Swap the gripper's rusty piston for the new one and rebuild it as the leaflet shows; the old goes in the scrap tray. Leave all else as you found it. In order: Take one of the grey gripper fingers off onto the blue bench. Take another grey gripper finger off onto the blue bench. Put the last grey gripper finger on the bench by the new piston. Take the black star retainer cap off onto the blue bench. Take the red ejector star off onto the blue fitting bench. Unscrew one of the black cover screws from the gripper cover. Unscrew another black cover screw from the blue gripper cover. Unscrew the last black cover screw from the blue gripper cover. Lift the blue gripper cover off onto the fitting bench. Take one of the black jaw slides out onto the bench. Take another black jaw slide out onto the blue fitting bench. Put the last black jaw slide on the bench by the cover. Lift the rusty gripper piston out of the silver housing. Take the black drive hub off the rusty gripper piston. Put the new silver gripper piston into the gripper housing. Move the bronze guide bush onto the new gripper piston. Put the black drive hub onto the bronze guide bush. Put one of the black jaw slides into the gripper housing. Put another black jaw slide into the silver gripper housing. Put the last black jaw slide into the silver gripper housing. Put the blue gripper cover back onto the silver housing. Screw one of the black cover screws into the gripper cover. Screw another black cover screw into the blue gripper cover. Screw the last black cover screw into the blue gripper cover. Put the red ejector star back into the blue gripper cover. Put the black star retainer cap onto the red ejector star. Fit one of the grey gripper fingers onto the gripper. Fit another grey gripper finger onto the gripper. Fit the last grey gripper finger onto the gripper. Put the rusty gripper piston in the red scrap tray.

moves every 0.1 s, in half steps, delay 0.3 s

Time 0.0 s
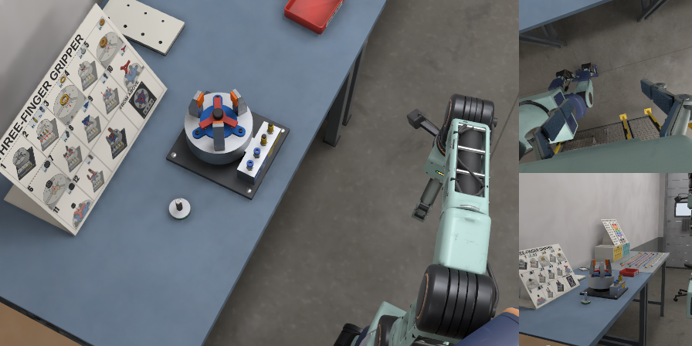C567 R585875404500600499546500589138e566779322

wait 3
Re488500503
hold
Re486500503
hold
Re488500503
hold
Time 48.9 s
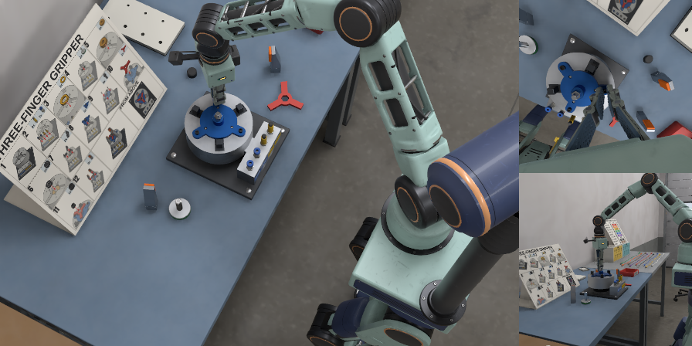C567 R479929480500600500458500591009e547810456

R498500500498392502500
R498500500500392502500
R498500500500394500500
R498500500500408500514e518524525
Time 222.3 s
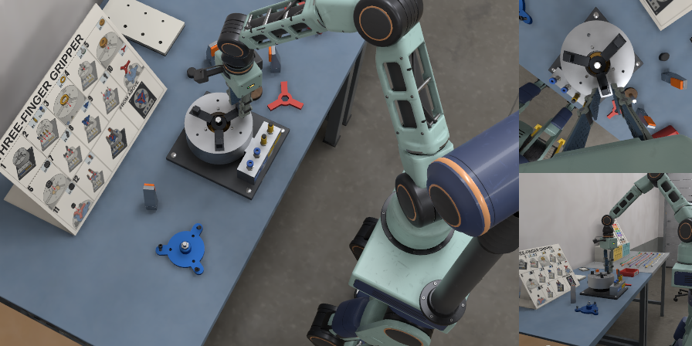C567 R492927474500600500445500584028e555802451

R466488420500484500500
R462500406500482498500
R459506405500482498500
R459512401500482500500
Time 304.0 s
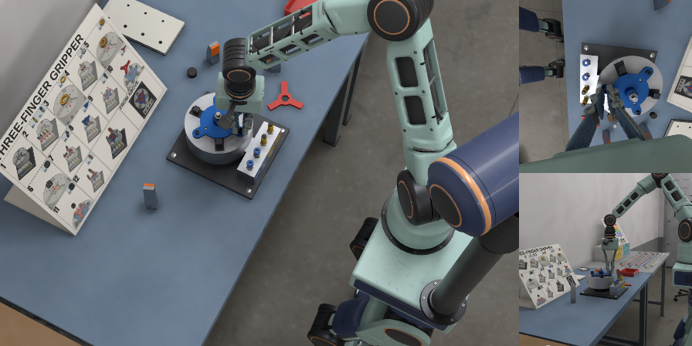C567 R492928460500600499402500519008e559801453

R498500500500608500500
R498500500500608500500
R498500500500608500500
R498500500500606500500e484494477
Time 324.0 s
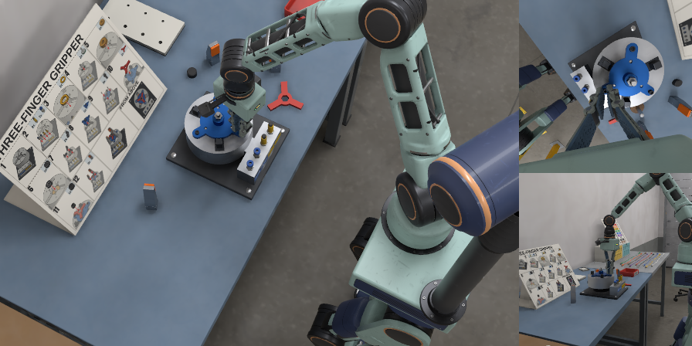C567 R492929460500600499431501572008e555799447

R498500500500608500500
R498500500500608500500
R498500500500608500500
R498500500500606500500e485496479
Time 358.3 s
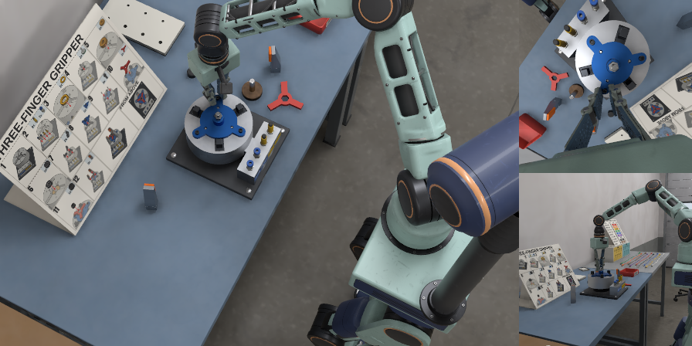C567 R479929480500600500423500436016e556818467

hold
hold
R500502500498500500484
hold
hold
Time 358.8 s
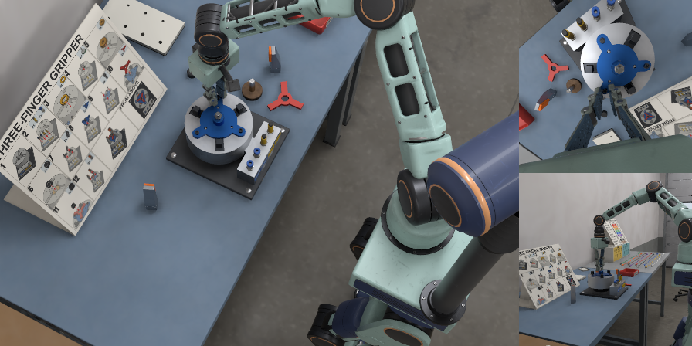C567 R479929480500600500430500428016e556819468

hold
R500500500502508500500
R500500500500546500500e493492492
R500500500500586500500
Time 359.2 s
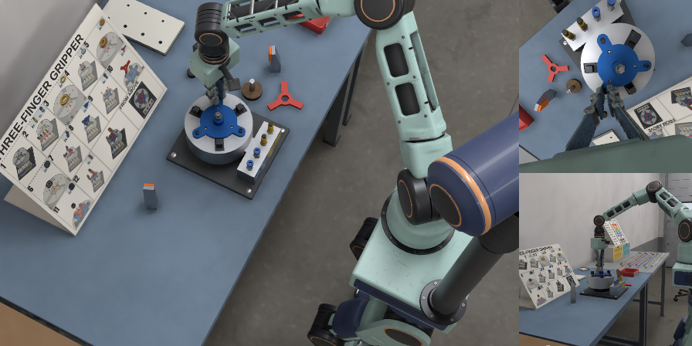C567 R479929480500600499430499428008e557819469

R500500498500604500500
R498500498500606498500
R498500498500608498500e480482477
R498500498500608500500
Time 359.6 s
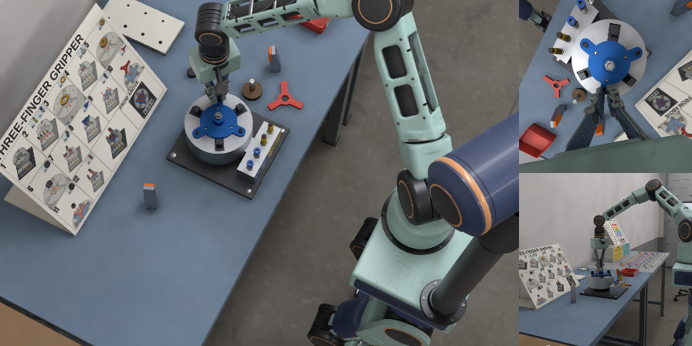C567 R479929480500600499407500464008e555817467

R498500498502606500500
R498500498500606500500
R498500498500608500500
R498500498500608500500
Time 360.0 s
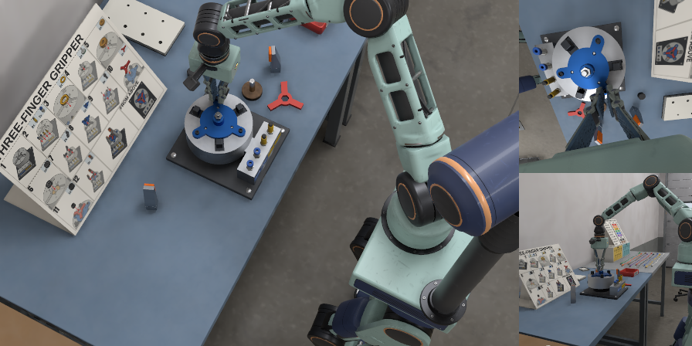C567 R479929480500600499409500542008e551813461

R498500500500606500500
R498500500500606500500
R498500500500608500500e480492475
R498500500500608500500
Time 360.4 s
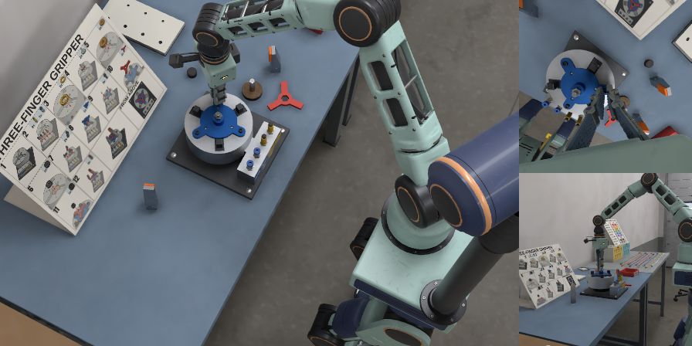C567 R479929480500600500467501595008e547809455

R498500500500608500500
R498500500502608498500
R498500500502608498500
R498500500500608500500
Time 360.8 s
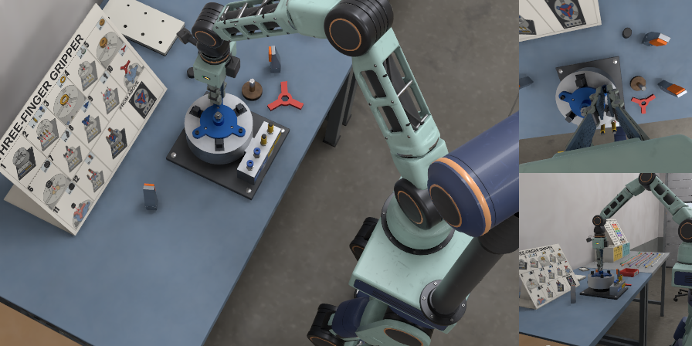C567 R479929480500600499545501589008e543806449

R498500500500608502500
R498500500502608500500e483496479
R498500502502606498500
R498500502500608500500
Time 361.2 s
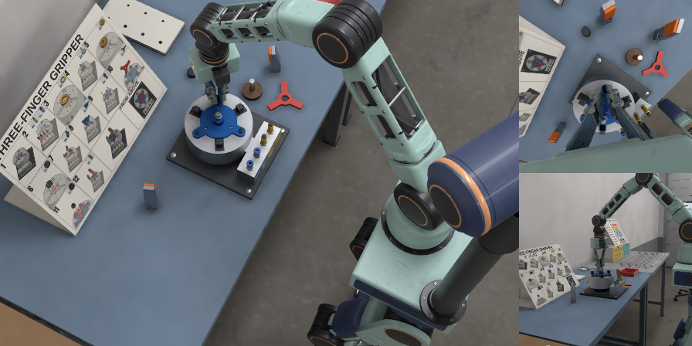C567 R479929480501600499596500528008e537805443

R500500502500608500500
R500500500502608500500
R500500500502606500500
R500500500502600500514
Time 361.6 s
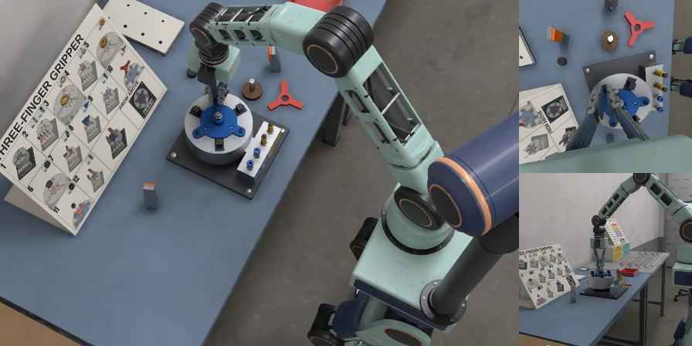C567 R479929480501600499587499450008e533804438

R500500500500564498508
R500502500500522498500
hold
R500500500500492500500
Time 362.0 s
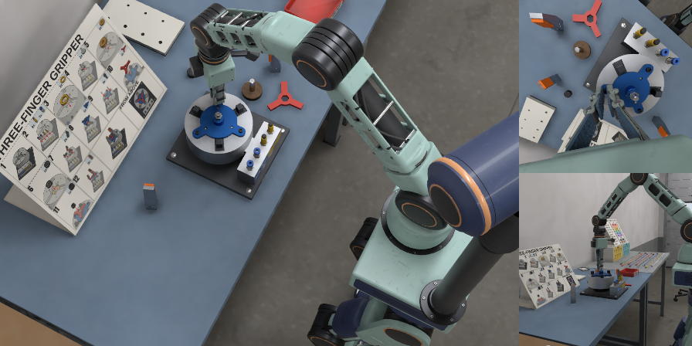C567 R479929480500600500530500405012e529804432

R500500500500454500500
R500500502500414500500
R502500500500396500500
R500498500500392502500
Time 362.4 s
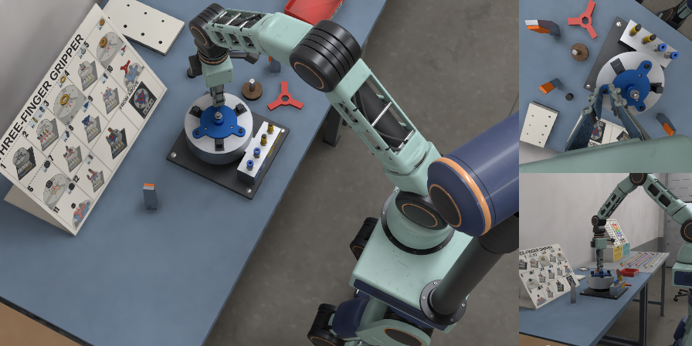C567 R479929480501600500532499405016e528805432

R500500500500392500500e526498530
R500500500500394500500
R500500500498394500500
R500500500498392500500
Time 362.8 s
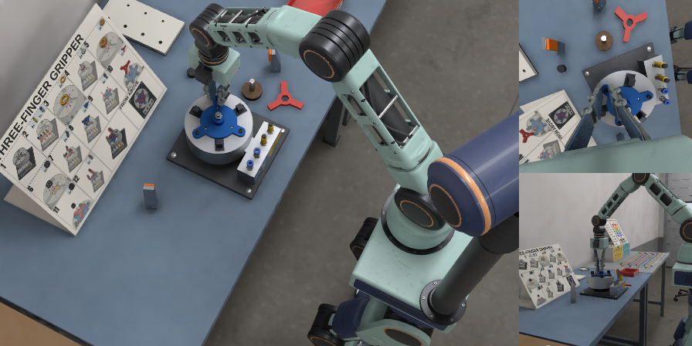C567 R479929480501600500589500455016e532804436

R500500500500392500500
R500500500500392500500
R500500500500392500500
R500500502500392500500
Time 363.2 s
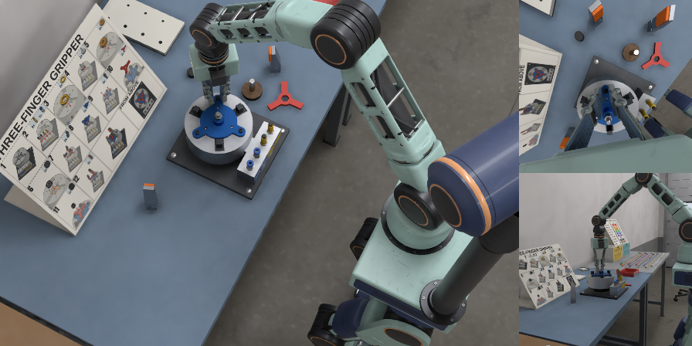C567 R479929480501600500594499533016e537805442

R500500500498394500500e524510532
R500502498498394500500
R500502500500394500500
R500500500500392500500
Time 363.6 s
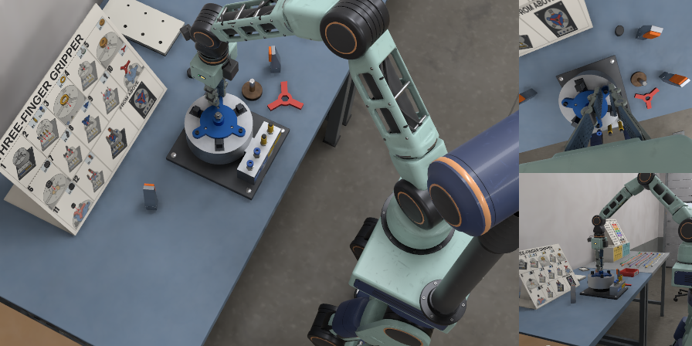C567 R479929480501600500541500591016e541806447

R500500500500394500500
R500500502500394500500e524518530
R500500500500392500500
R500500500498392500500
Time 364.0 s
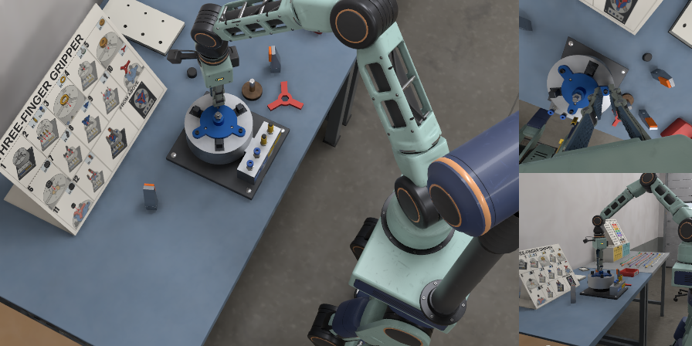C567 R479929480501600500463500593016e545808454

R500500498498392500500
R500500500500392500500
R500500500500392500500
R500500500500394500500e522526529
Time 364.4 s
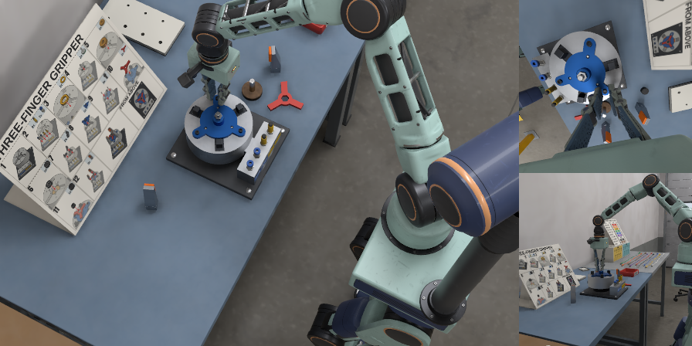C567 R479929480501600499408501538016e550812460

R500502500500394500500
R500502500500402500500
R500500500500436500500
hold
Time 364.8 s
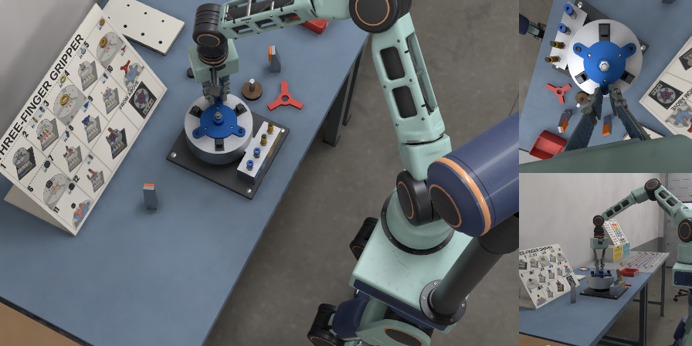C567 R479929480501600500408500460016e554817466

hold
hold
R500500500500500500484
hold
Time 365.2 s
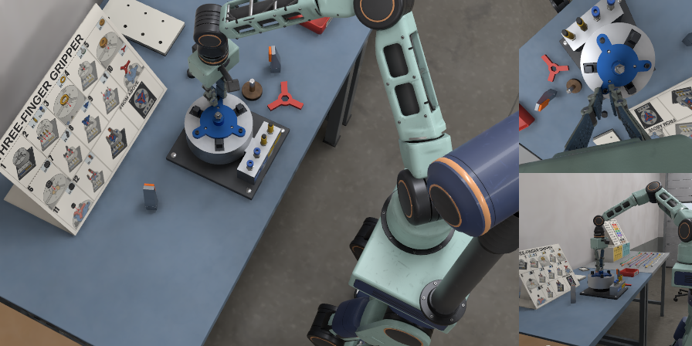C567 R479929480500600500430500428016e556820469

hold
hold
hold
hold
R500500500500524500500
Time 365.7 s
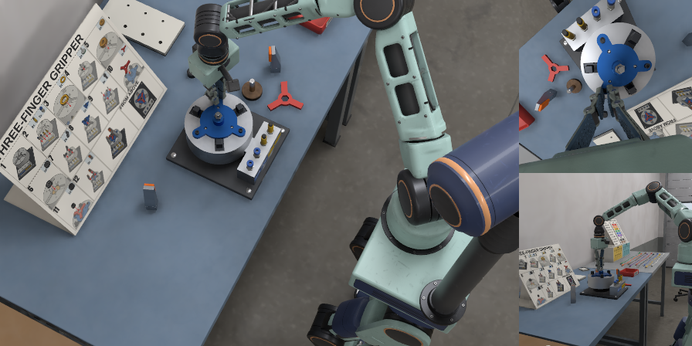C567 R479929480500600500430500428008e556820469

R500500498500568500500
R500500498500600500500
R500500498500608500500e485478479
R500500498500610500500
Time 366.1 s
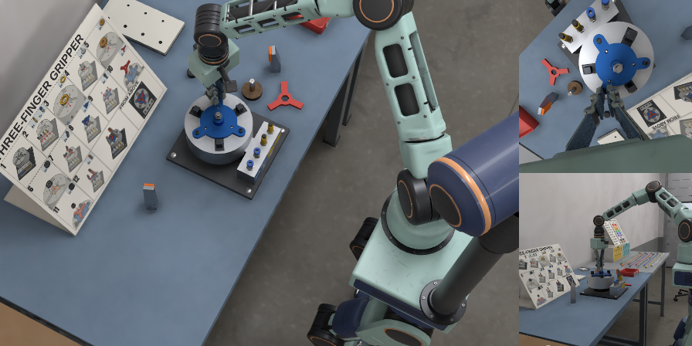C567 R479929480500600500421500439008e556819468

R498500498500610500500
R498500498500608500500
R498500498500610500500
R498500498500612500500
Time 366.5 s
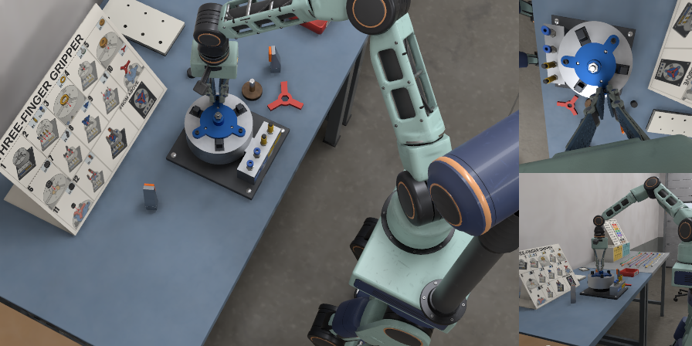C567 R479929480500600500401500516008e553814464

R498500498500610500500
R498500498500608500500e480488475
R496500498500610500500
R496500500500610500500
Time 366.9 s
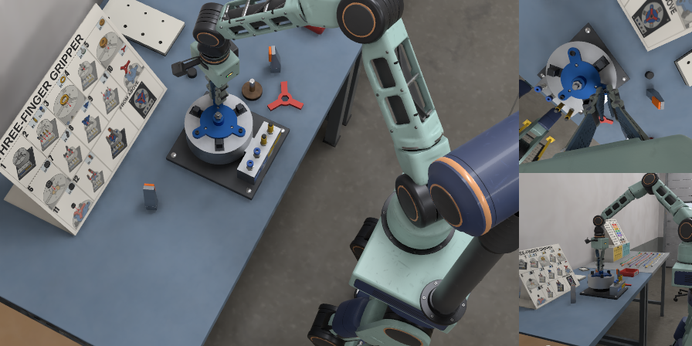C567 R479929480500600499444501583008e548810457

R496500500500608500500
R496500500500610500500
R496500500502610500500
R498500500502610498500
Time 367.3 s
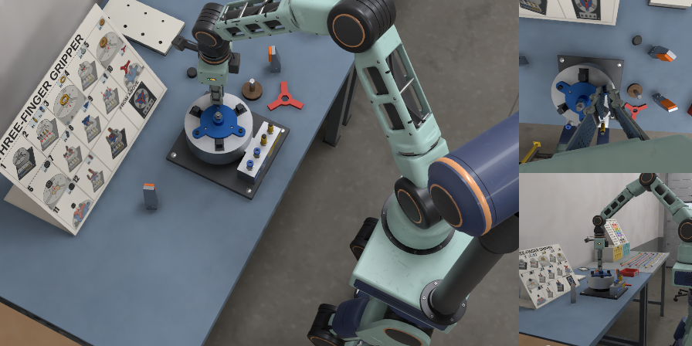C567 R479929480500600499522501597008e544807451

R498500500500610500500e480496477
R498500500500610500500
R498500502502610500500
R498500502502584500500
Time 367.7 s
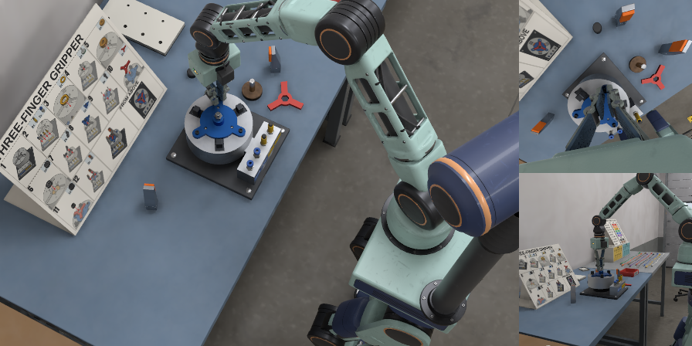C567 R479929480501600500587499549008e539805445

R498500502502542500500
hold
hold
R498500502500538500500
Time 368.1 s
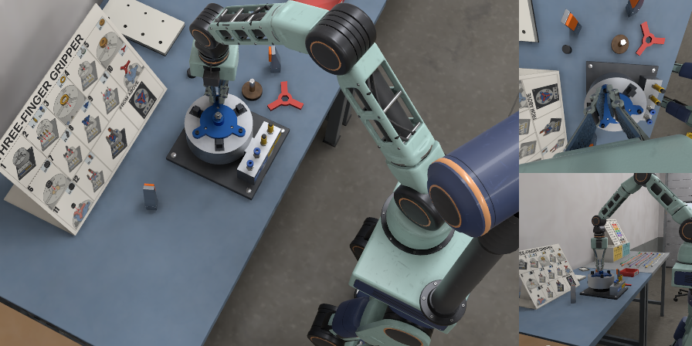C567 R479929480501600500599499484008e535804440

R498500502500578500500
R500500502500594500500
R500500500502592500500
R498500500502568500500
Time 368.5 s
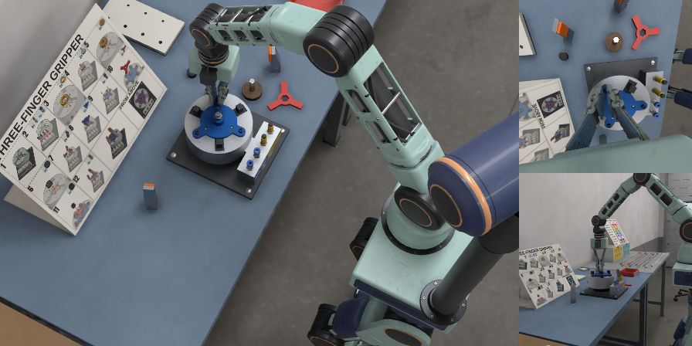C567 R479929480501600499593499463008e534804438

R498500500500544500500
R500500500500534500500
R500500500500530500500
R500500500500530500500e498500498
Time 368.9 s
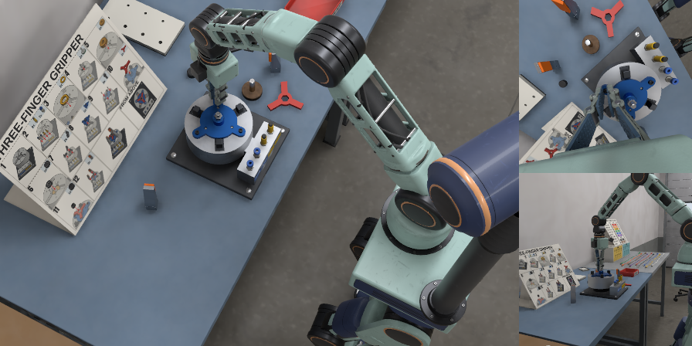C567 R479929480501600500558499418009e530804434

R500500500500528500500
R500500500500518500500
hold
hold
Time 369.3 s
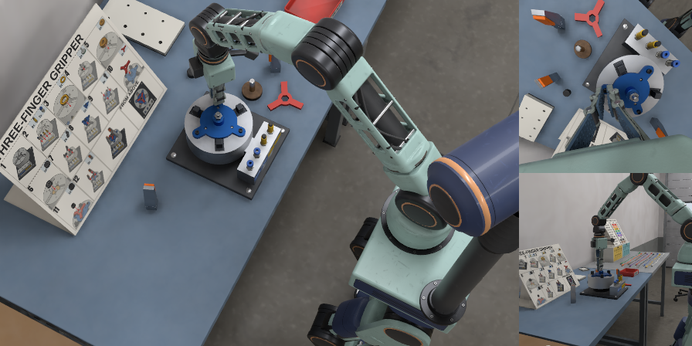C567 R479929480501600500537499407008e529805432

R502500500502534500500
R502500500502568500500
R500500500500580500500
R500500500500470500500
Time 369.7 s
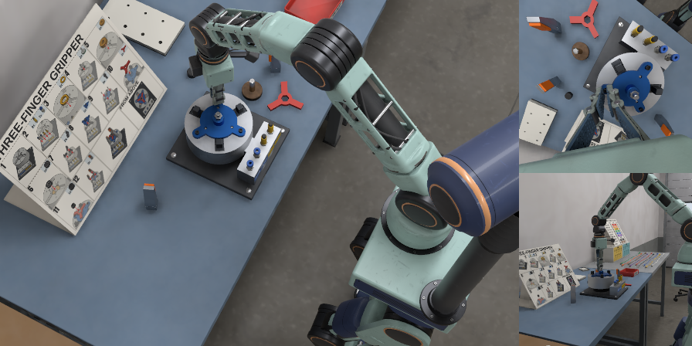C567 R479929480501600500529499404008e529805432

hold
R500500500
hold
hold
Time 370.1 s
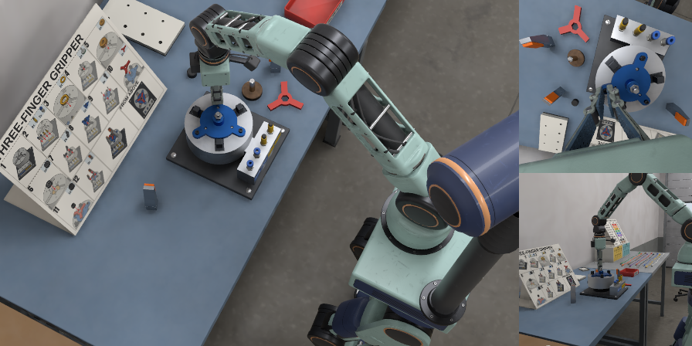C567 R479929480501600501519501402008e527805430

R500500500498528498500
R500500500498556498500
R500500500500498500500
hold
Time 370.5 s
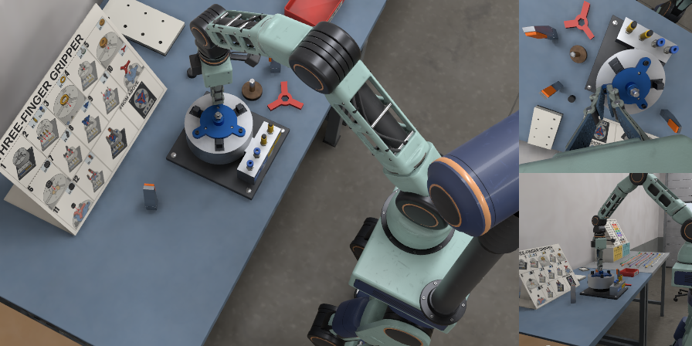C567 R479929480501600500519500402008e528804430

hold
hold
hold
R500500500500500500515
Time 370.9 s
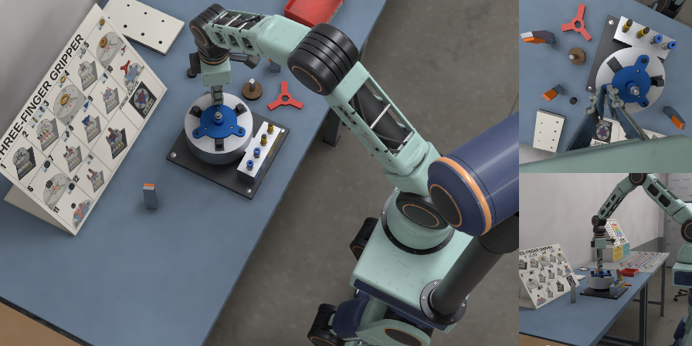C567 R479929480501600500515500401008e527805430

R500500500500500500508
hold
hold
hold
R500488500
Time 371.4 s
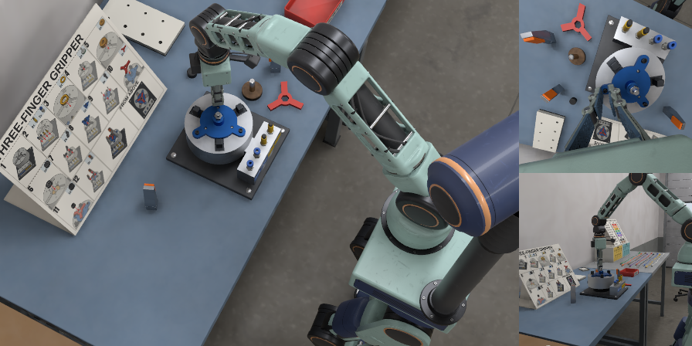C567 R479929480501600500515500401017e527805430

R500472500500498500540
R510464503500490500540
R524470506500482500540
R543486513500476500540
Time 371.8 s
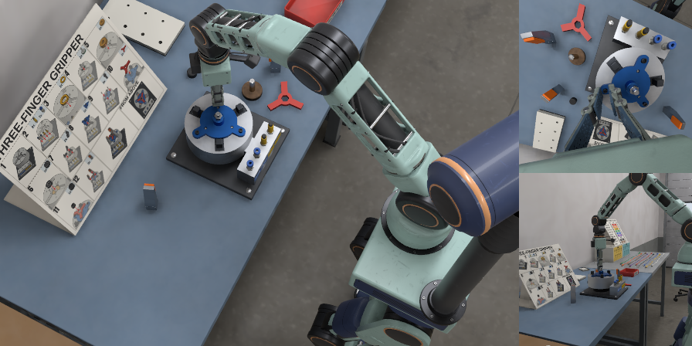C567 R479928480501600500515500401016e527804430

R559504516500468500539
R567518519500466500500
R569526517500464500500
R567532517500464500500
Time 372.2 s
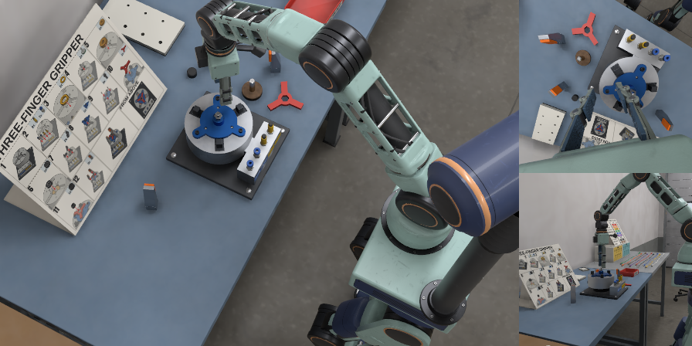C567 R484922482501600500527500404054e533800429

R565538518500464498500
R563542518500464498500
R559544516498464500500
R559546516500464500500
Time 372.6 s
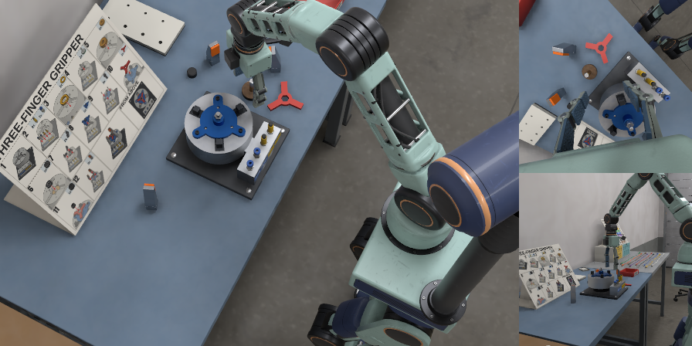C567 R499928486500600500551500414079e539798434

R557548516500464500500
R549550513500466500500
R543554511500468500500
R531548508500472500500
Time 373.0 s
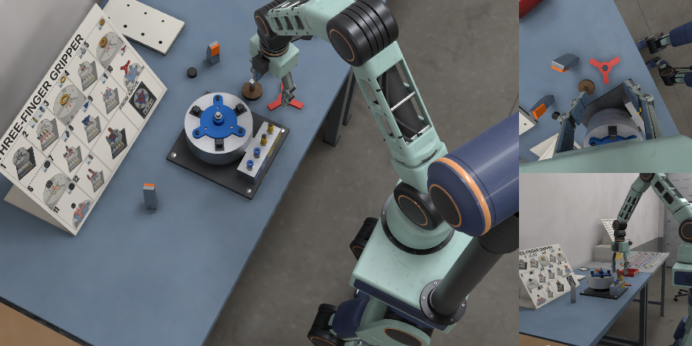C567 R512937490501600500573499432079e544800442

R516538505500480500500e508520530
R506522502500490500500e505512518
Re500504504
hold
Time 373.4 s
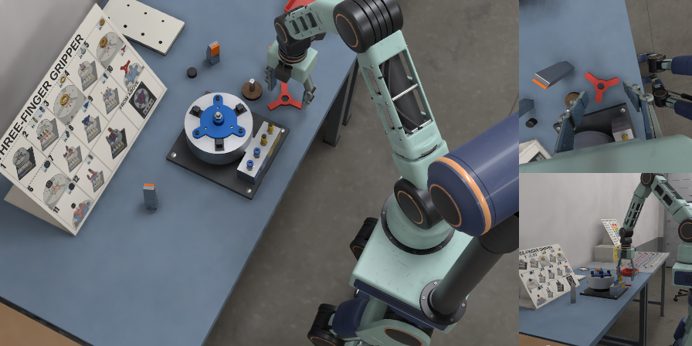C567 R521948492500600499587499451079e546805450

hold
R500510500
R500520502
R498522502
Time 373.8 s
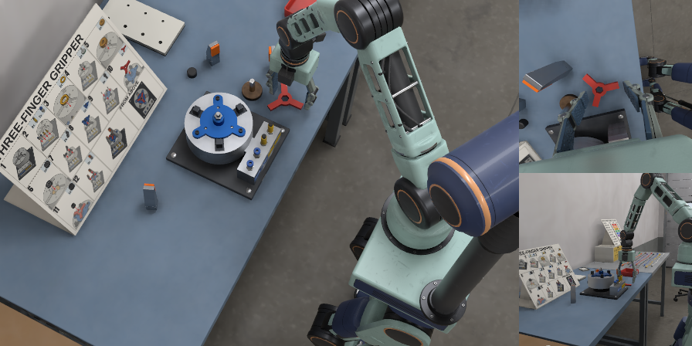C567 R522951492500600499589499455079e547806452

R500518502502502500500
R500510500
hold
hold
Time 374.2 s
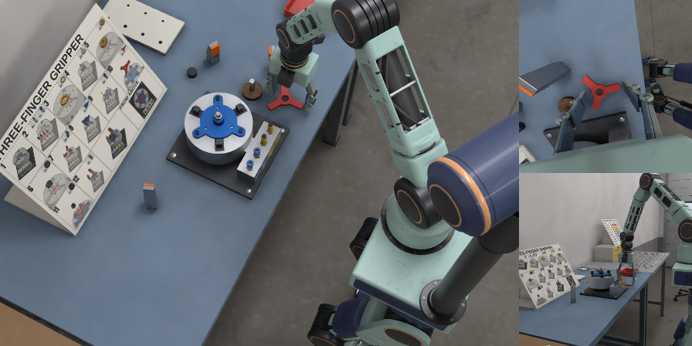C567 R522954492500600499589499455079e546808454

R500500500500498500460
R500500500500498500460
R500500500500500500460
R500500500500500500460
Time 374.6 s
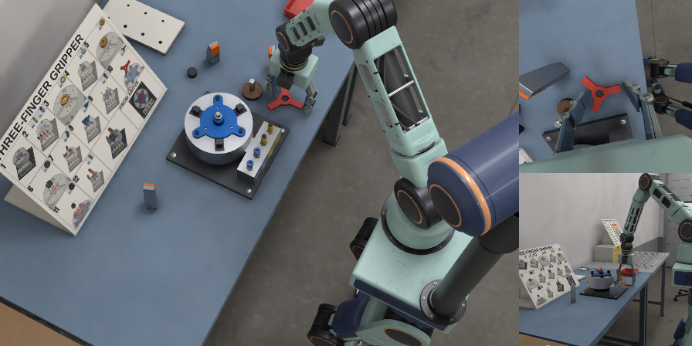C567 R522955492501600500589500454079e545809454

R500500498500500500460
R500500498500500500490
R500500500500500500490
R500500500500500500490
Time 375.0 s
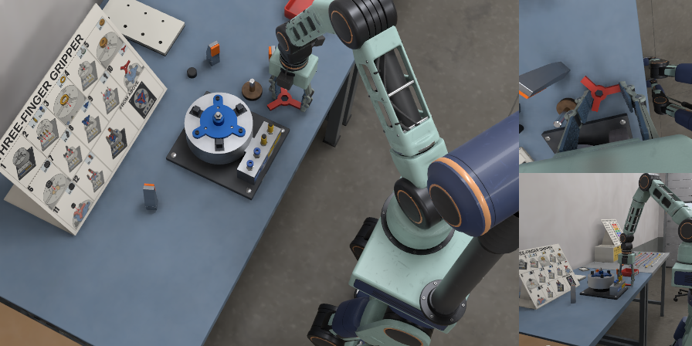C567 R522955492501600500589500455062e545809454

hold
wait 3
R500480502
R500456500
R498428496
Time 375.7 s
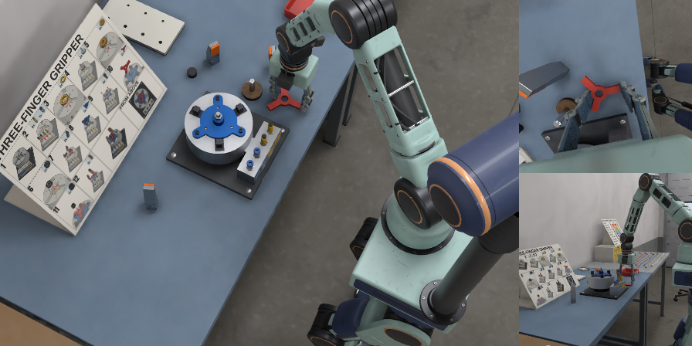C567 R522955492500600500589500455062e545809454

R489412493
R473404482
R456410469e512458445
R439420458
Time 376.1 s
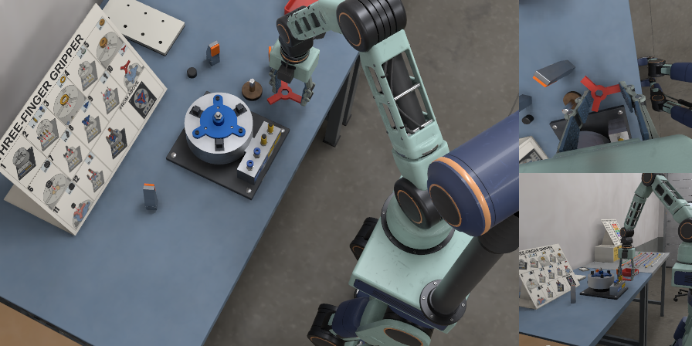C567 R521944492500600501589500455062e548804450

R433430452
R424438447
R422446445
R418456443
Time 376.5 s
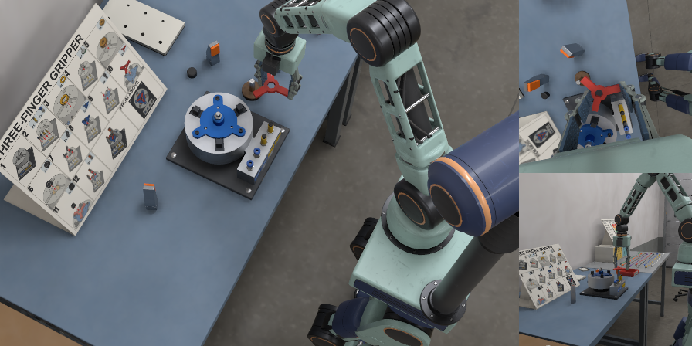C567 R511926485500600501589500455062e551794437

R418468441
R424486447
R441506458
R464524476
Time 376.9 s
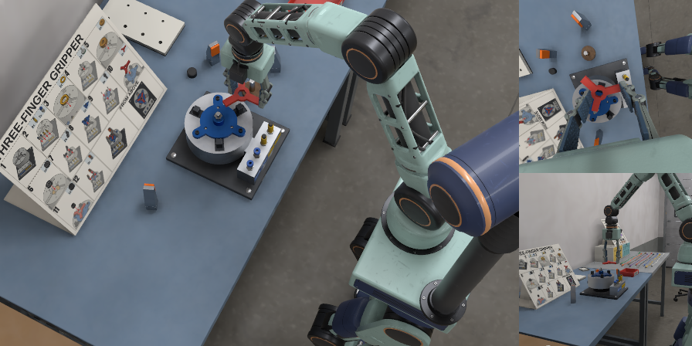C567 R494915473501600501589500455062e548791428

R485530491
R496520498
R500508498
hold
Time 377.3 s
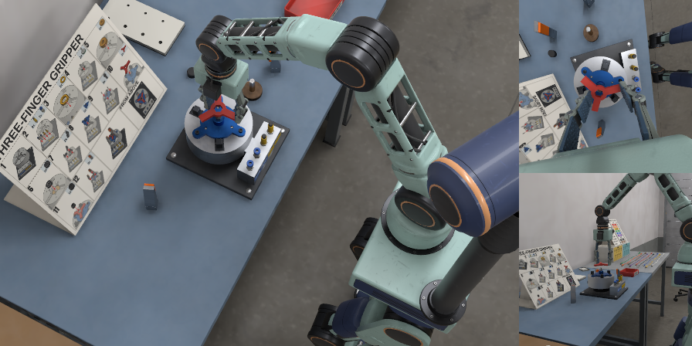C567 R483917465501600500589499455062e542793426

hold
hold
R500502502
R500504502
